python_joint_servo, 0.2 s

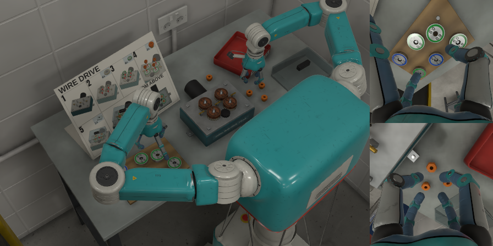R joints 80 62 -71 122 -88 87 -8, 385 -206 106, 0 0 -100, -9 -100 0, 38, tips 0 -26 124, 26 0 123, 0 25 123, -26 0 123. L joints 74 74 -60 122 -83 92 -30, 388 276 142, 0 0 -100, -9 -100 0, 60, tips 0 37 124, 93 0 111, 0 -36 123, -92 0 112. Torso joints 403. Base. Camera -376 769 1453, 46 -38 -80, -66 -75 -1
right.servo_j([1.398, 1.080, -1.234, 2.127, -1.530, 1.520, -0.145])
right.gripper.move(0.038)
right.move_thumb(0.000, -0.026, 0.124)
right.move_index(0.026, 0.000, 0.123)
right.move_middle(0.000, 0.025, 0.123)
right.move_ring(-0.026, 0.000, 0.123)
left.servo_j([1.292, 1.286, -1.047, 2.135, -1.453, 1.607, -0.521])
left.gripper.move(0.060)
left.move_thumb(0.000, 0.037, 0.124)
left.move_index(0.093, 0.000, 0.111)
left.move_middle(0.000, -0.036, 0.123)
left.move_ring(-0.092, 0.000, 0.112)
torso.move(0.403)
base.move(0.000, 0.000, 0.000)

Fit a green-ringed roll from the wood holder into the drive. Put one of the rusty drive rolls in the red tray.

right.gripper.move(0.088)
right.move_thumb(0.000, -0.056, 0.128)
right.move_index(0.066, 0.000, 0.125)
right.move_middle(0.000, 0.056, 0.127)
right.move_ring(-0.068, 0.000, 0.124)
left.move_index(0.096, 0.000, 0.108)
left.move_middle(0.000, -0.037, 0.123)
left.move_ring(-0.096, 0.000, 0.108)
